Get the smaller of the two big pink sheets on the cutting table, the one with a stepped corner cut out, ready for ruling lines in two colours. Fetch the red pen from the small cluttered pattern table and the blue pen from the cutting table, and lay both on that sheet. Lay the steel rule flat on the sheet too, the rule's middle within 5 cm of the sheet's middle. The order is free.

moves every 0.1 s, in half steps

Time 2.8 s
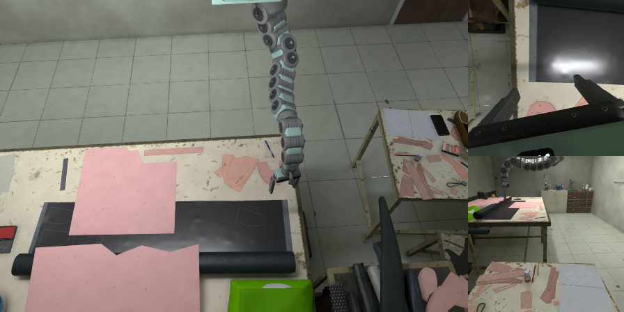C559 R556875423494599488405491472110e553798486

R500500500500500500460
R510500502500498500460
R530496502498494498460
R558490503498490494500
R578486505498486492460e528494508
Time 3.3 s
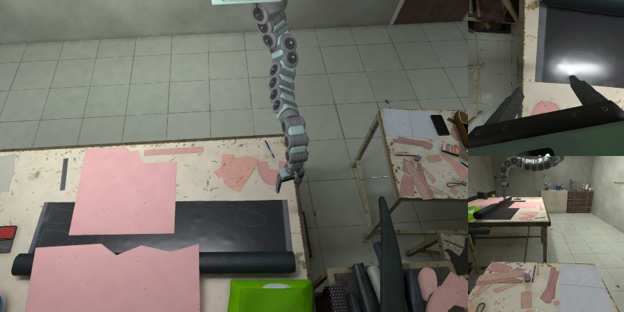C559 R562874423496599487406492468094e555798487

R596482507496484492460e538492512
R602482511496482492460
R606480515494480490460
R608478517494480488460
R606478521494480490460
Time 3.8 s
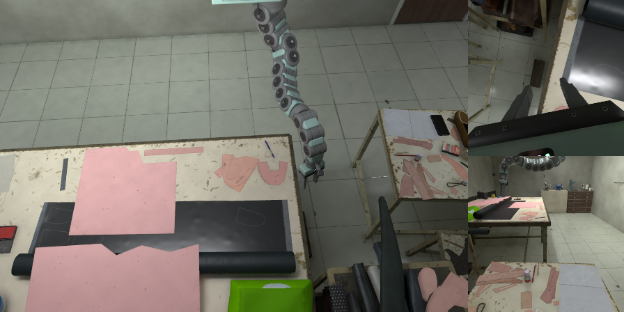C559 R591869427508598482412498452052e564798490

R608474519494480490460
R604474523494480488468e532494516
R602474525494480488500
R602474527492480488500
R604472529492480488500
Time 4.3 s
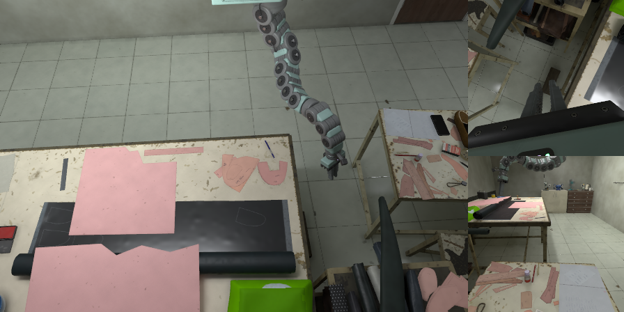C559 R619861433520595478423502437016e573797494

R602472533492480488500
R604470533492480486500
R600470535492482486500
R598468537492482486500
R598468541490480486500
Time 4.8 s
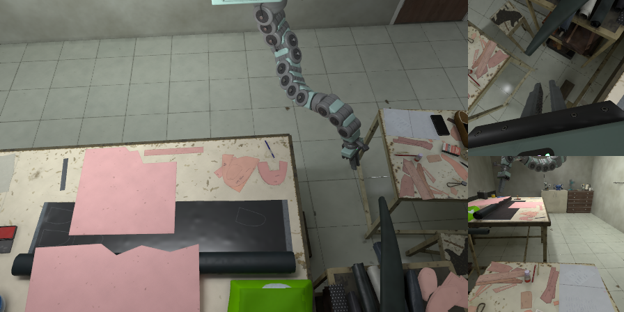C559 R645853442535591476435505424016e581797499

R596466541490480486500
R597466545490480486500
R597466545490482486500
R595466547490482486500
R593462549490482484500
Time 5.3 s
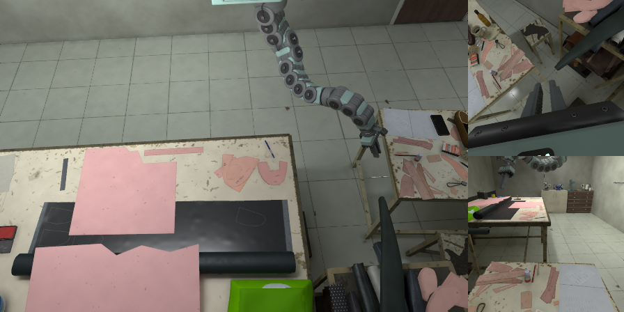C559 R671844454550583475450504413016e591797504

R591462551490482484500
R589462553488482484500
R587460553488482484500
R577464549490484486500
R560470541492486488500
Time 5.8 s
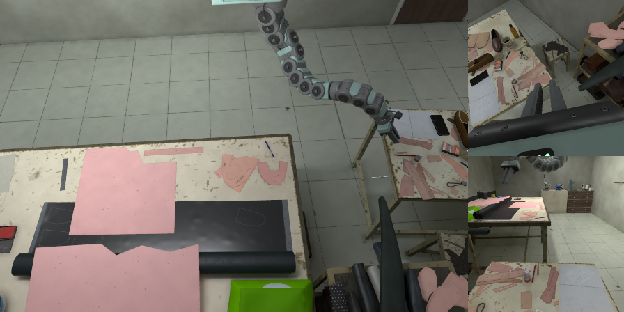C559 R691835466562574476463501407016e600797511

R544478531494490490500
R526486520
R512492508498498496500
Re504518502
hold
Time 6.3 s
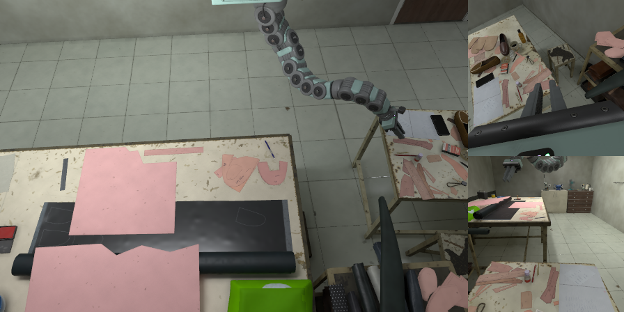C559 R697832471567570477467500405016e602799513

hold
hold
hold
hold
B503498506
B511494520
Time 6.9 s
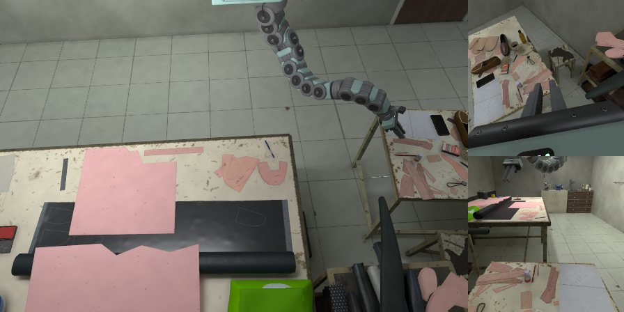C559 R698832471567570477468500405016e603799513

B521489537
B529484552
B533482560
B534482560
B530485553
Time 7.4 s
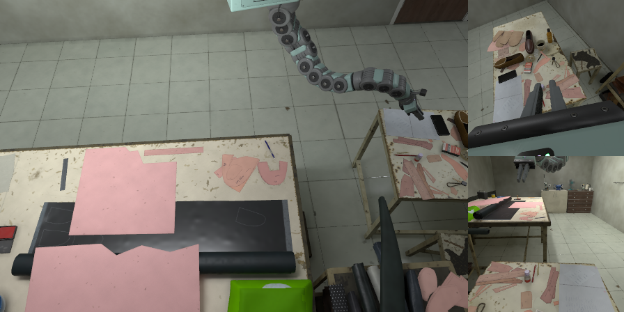C559 R731832502570570490487500401016e630799526

B522488540
B512493522
hold
R498502500
hold
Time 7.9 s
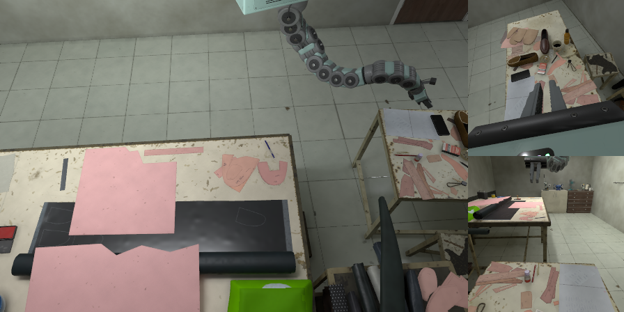C559 R743832517571570496494500400016e640799532

hold
hold
hold
R500504500
R500510500
R500518500e500518500
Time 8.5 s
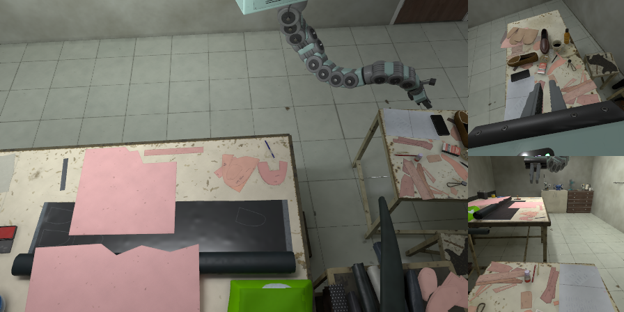C559 R742833517571570496494500400016e640800532

R500524500e502528500
R500532500
R500536498e500536502
R500544500e500546502
R498554500e500552502
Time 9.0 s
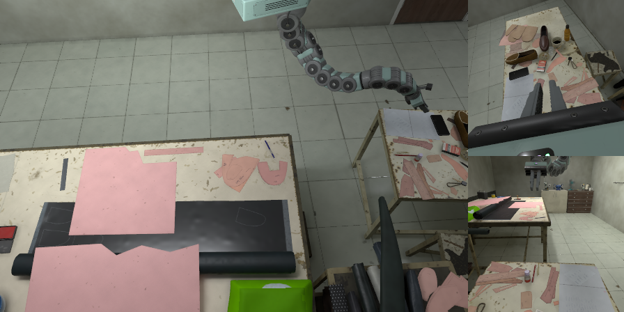C559 R742842517571570496494500400016e640809532

R500550500e500550500
R500546500e502548500
R500544498e500546500
R500546500e500546500
R500548500e500548502
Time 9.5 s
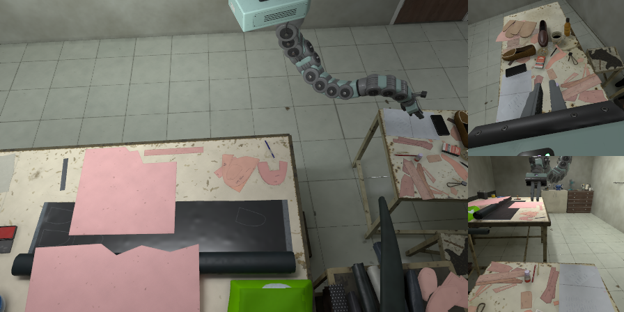C559 R742855517571570496494500400016e639821532

R500548500e502548500
R500546500e500548500
R500546498e500548500
R500546500e500548500
R500546502e502546502
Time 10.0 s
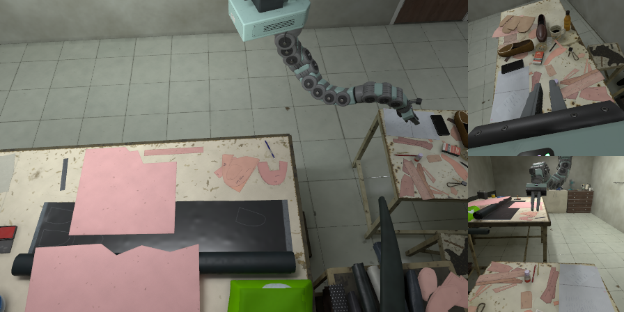C559 R742867517571570496494500400016e640834532

R500548500e500546500
R500548500e500548500
R500548498e500550500
R500548500e500548502
R500546500e500546500
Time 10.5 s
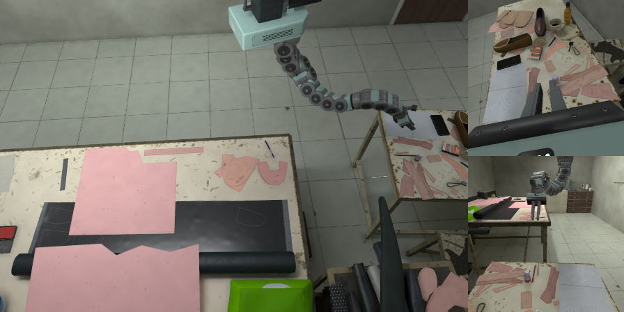C559 R743880517571570496494500400016e639847532

R500546502e502546500
R500546498e500548500
R500546500e500548500
R500550500e500548502
R500550502e500548502
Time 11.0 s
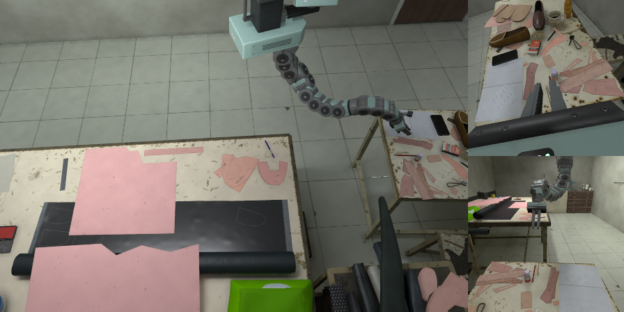C559 R743892517571570496494500400016e639859532

R500546500e500548500
R500544498e500548500
R500548498e500548500
R500548502e500546502
R500548500e500548500
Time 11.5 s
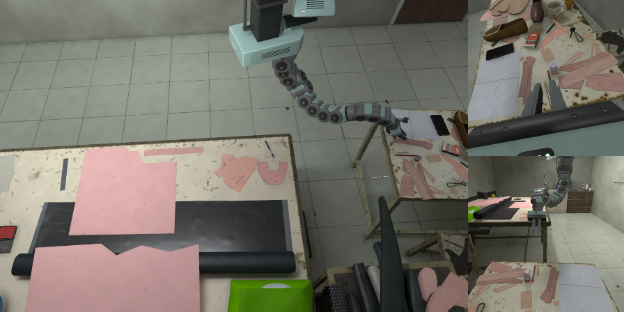C559 R743905517571570496494500400016e639871532

R500546500e500548502
R498546500e500548500
R500546500e500548500
R500544498e500546500
R500540500e502544500
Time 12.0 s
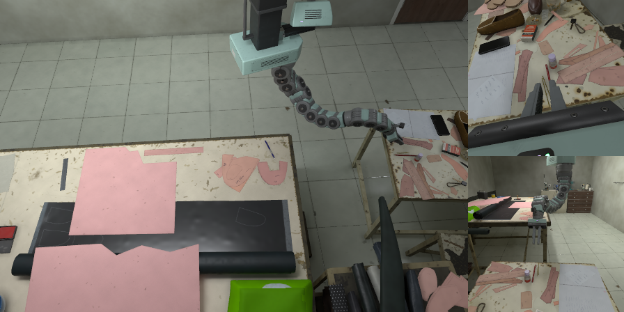C559 R742917517571570496494500400016e639884532

R500532502e502538500
R500524500
R500516500
R500510500
R500506500
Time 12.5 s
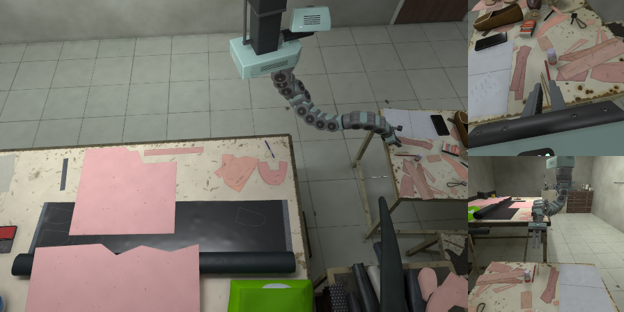C559 R742922517571570496494500400016e639889532

hold
hold
R518510498500500498500
R538518496500500496500
R560526495500500494500e546504521
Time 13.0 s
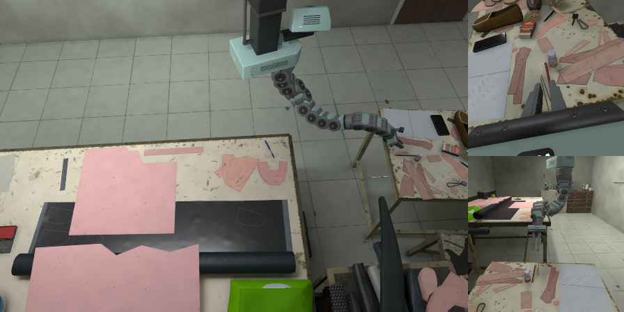C559 R746925516572570496495500400016e642889533

R574532493500500492500
R580542493498500490500
R578554495498500490500
R562558495498500492500
R546558495498500494500
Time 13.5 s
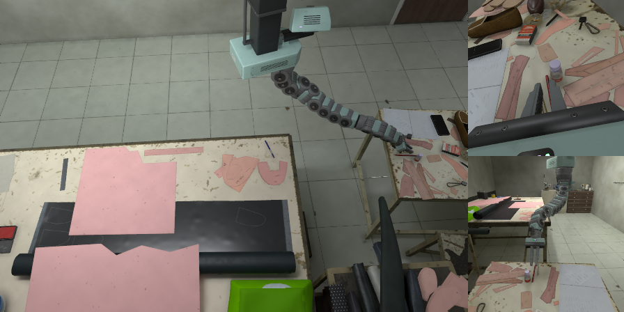C559 R766938514577564497496501400016e658886539

R524552498
R510538500
R502520500e500508500
R500508500e498510500
Re498506500
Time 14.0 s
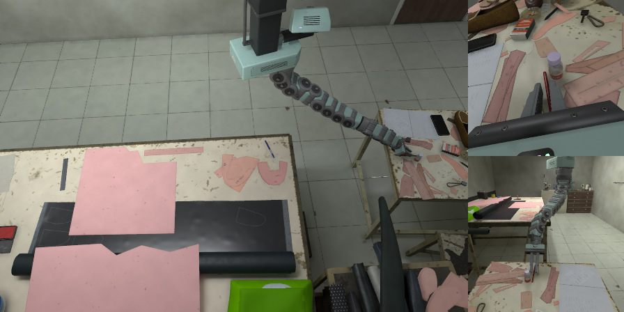C559 R768945514577563496495500400016e662885538

hold
hold
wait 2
R500502498
hold
hold
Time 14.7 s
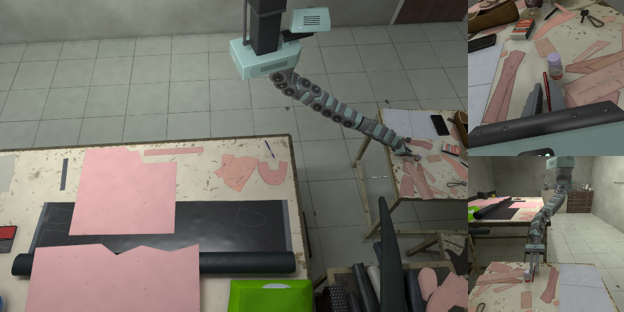C559 R768945514577563496495500400016e662885538

hold
R500500502500500498500
R500504500
R500510500
R504508500
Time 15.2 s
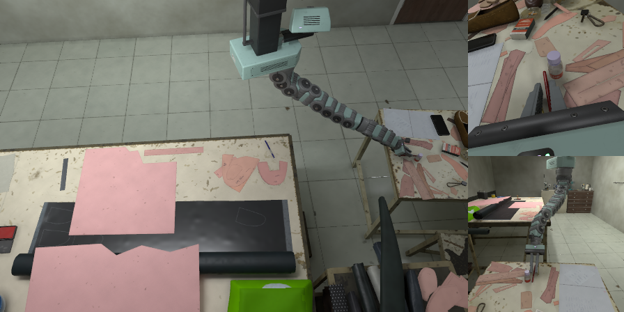C559 R768946514578563496495500400016e661886537

R504510500
R504508502
R500508500
R500512502500500500500
R498512502
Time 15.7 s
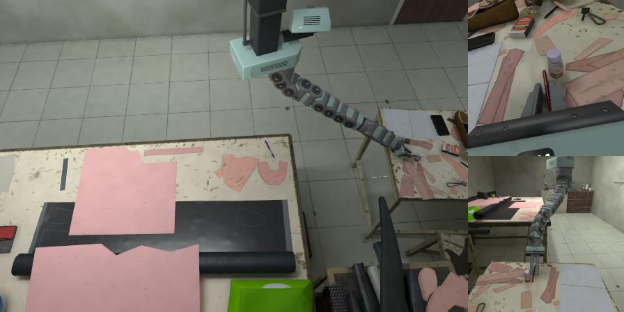C559 R769948514578563496495500400016e663883536

R498508498e504486492
R500500500e500502502
Re496510506
hold
hold
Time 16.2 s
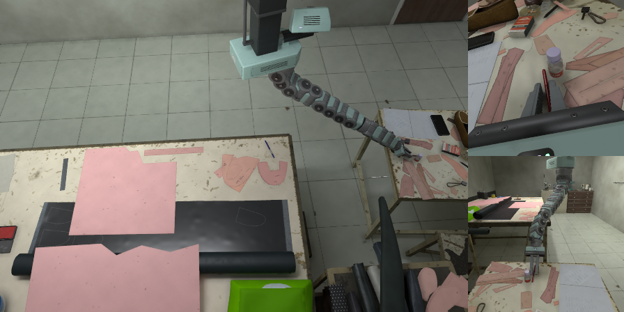C559 R769949514578563496495500400015e663883536

R500500500
hold
R500500500500500500484
hold
hold
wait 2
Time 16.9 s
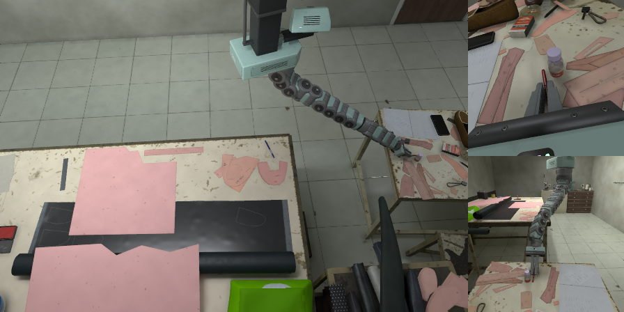C559 R769949514578563496495500400008e663883536

hold
R500494498
R498482498e498504516
R500464500
R500446504
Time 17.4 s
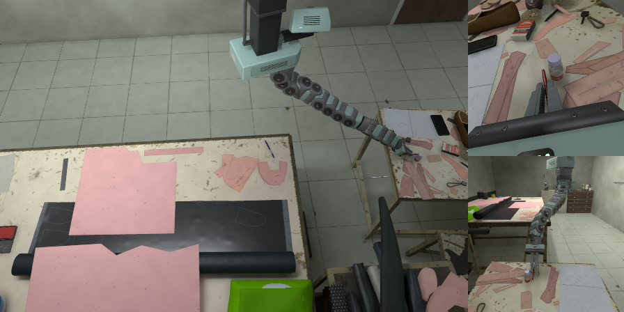C559 R769944514578563496495500400008e662884538

R502424498
R498414498
R494406496
R486406490
R478408482502498502500
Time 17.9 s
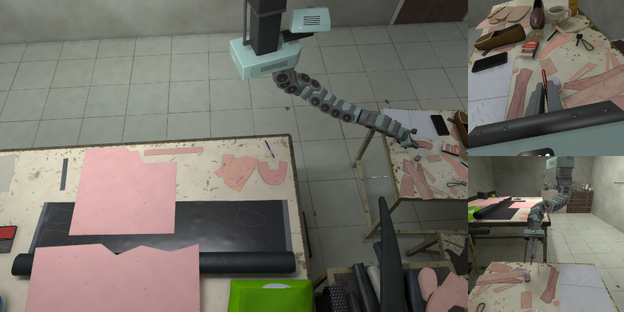C559 R766920513578562496495500400008e659877540

R466416472502496504500
R460426466500496504500e473478456
R452446463500496504500e469484454
R454462465502494504500e469486454
R462478468e474492462
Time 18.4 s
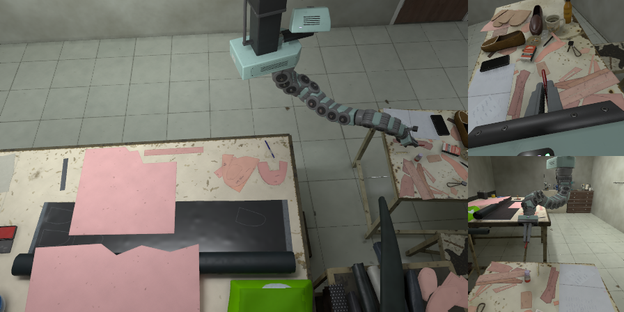C559 R755905504576565498498499400008e652871531

R474490476
R486498488
hold
hold
hold
R500502500
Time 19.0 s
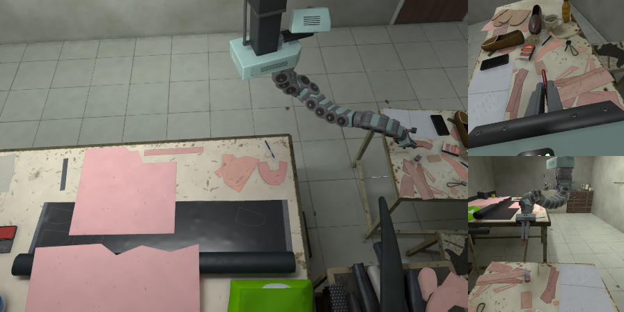C559 R753904502576565499499500400008e650871528

B498501497
B494503491
B490506484
B486509477
B481512470
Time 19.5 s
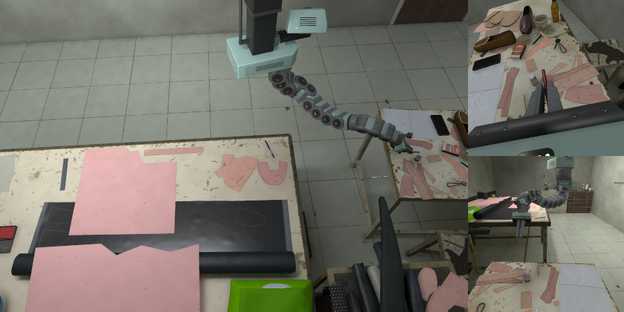C559 R743904491576565495493500400008e643871523

B477515463
B474517457
B470519451
B467522446
B464524441
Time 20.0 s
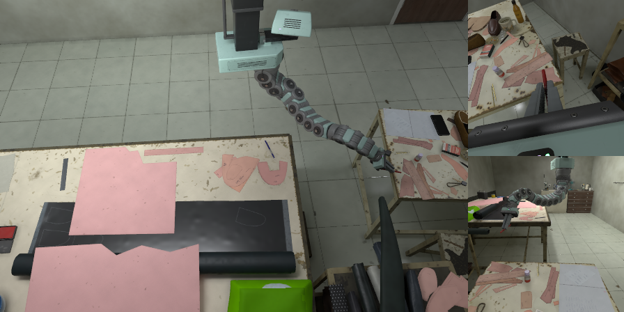C559 R707904460574565481475500403008e616871511

B461526436
R500500500 B459528432
B457530428
B455531424
B453532422
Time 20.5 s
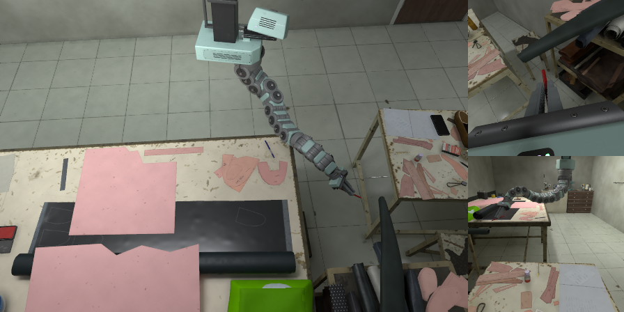C559 R644904426566565462450500413008e572871500

B452533420
B451534418
B450535417
B450535417
B450535417
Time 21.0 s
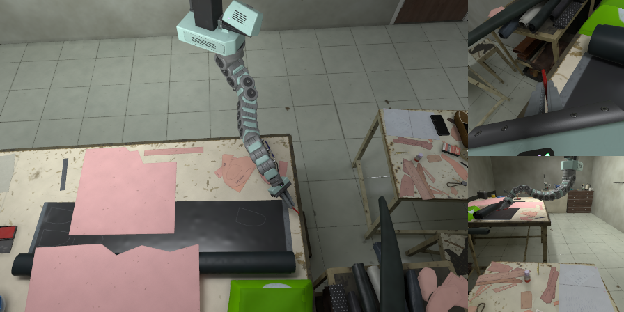C559 R563904411551565444425500433008e518871503

B451535417
B452534419
B453533421
B454531424
B456530427
